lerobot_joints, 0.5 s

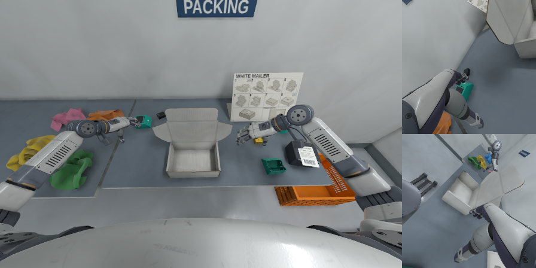R joints 24 52 -25 109 86 -78 -56, 463 -235 965, 10 0 -100, 7 100 1, 96, tips 15 -12 123, 21 106 124, 4 107 125, -12 107 122, -28 105 102. L joints 14 59 -21 95 75 -44 -29, 559 371 920, 20 -2 -98, -80 58 -17, 96, tips 15 12 123, 22 -106 124, 4 -107 126, -12 -107 122, -28 -104 102. Torso joints 782. Base. Head 0 53. Camera 124 0 1485, 60 0 -80, 0 -100 0
{"right_j1.pos": 24.3, "right_j2.pos": 52.1, "right_j3.pos": -25.4, "right_j4.pos": 108.8, "right_j5.pos": 85.8, "right_j6.pos": -77.7, "right_j7.pos": -56.3, "right_grip.pos": 100, "right_thumb_x.pos": 14.8, "right_thumb_y.pos": -12.4, "right_thumb_z.pos": 122.9, "right_index_x.pos": 20.6, "right_index_y.pos": 106.1, "right_index_z.pos": 124.0, "right_middle_x.pos": 3.6, "right_middle_y.pos": 106.8, "right_middle_z.pos": 125.1, "right_ring_x.pos": -12.3, "right_ring_y.pos": 106.9, "right_ring_z.pos": 121.6, "right_little_x.pos": -28.3, "right_little_y.pos": 104.6, "right_little_z.pos": 102.1, "left_j1.pos": 14.1, "left_j2.pos": 58.9, "left_j3.pos": -20.5, "left_j4.pos": 95.1, "left_j5.pos": 75.3, "left_j6.pos": -43.8, "left_j7.pos": -29.1, "left_grip.pos": 100, "left_thumb_x.pos": 14.5, "left_thumb_y.pos": 11.9, "left_thumb_z.pos": 123.1, "left_index_x.pos": 21.5, "left_index_y.pos": -105.8, "left_index_z.pos": 124.2, "left_middle_x.pos": 4.3, "left_middle_y.pos": -106.5, "left_middle_z.pos": 125.7, "left_ring_x.pos": -12.2, "left_ring_y.pos": -106.6, "left_ring_z.pos": 121.5, "left_little_x.pos": -27.7, "left_little_y.pos": -104.4, "left_little_z.pos": 102.2, "t1.pos": 782.1, "forward.pos": 0.0, "left.pos": 0.0, "turn_left.pos": 0.0, "pan.pos": -0.1, "tilt.pos": 53.0}

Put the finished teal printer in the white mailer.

{"right_j1.pos": 24.2, "right_j2.pos": 52.2, "right_j3.pos": -25.4, "right_j4.pos": 108.8, "right_j5.pos": 85.9, "right_j6.pos": -77.6, "right_j7.pos": -56.4, "right_grip.pos": 100, "right_thumb_x.pos": 15.2, "right_thumb_y.pos": -12.1, "right_thumb_z.pos": 123.2, "right_index_x.pos": 20.6, "right_index_y.pos": 106.1, "right_index_z.pos": 124.1, "right_middle_x.pos": 3.6, "right_middle_y.pos": 106.8, "right_middle_z.pos": 125.0, "right_ring_x.pos": -12.5, "right_ring_y.pos": 106.6, "right_ring_z.pos": 121.7, "right_little_x.pos": -28.4, "right_little_y.pos": 104.7, "right_little_z.pos": 102.2, "left_j1.pos": 31.0, "left_j2.pos": 44.0, "left_j3.pos": -26.7, "left_j4.pos": 78.8, "left_j5.pos": 50.5, "left_j6.pos": -51.8, "left_j7.pos": -3.6, "left_grip.pos": 100, "left_thumb_x.pos": 14.6, "left_thumb_y.pos": 11.9, "left_thumb_z.pos": 123.3, "left_index_x.pos": 21.5, "left_index_y.pos": -105.8, "left_index_z.pos": 124.2, "left_middle_x.pos": 4.3, "left_middle_y.pos": -106.7, "left_middle_z.pos": 125.7, "left_ring_x.pos": -12.1, "left_ring_y.pos": -106.8, "left_ring_z.pos": 121.5, "left_little_x.pos": -27.8, "left_little_y.pos": -104.9, "left_little_z.pos": 102.1, "t1.pos": 782.2, "forward.pos": 0.0, "left.pos": 0.0, "turn_left.pos": 0.0, "pan.pos": -0.3, "tilt.pos": 53.0}
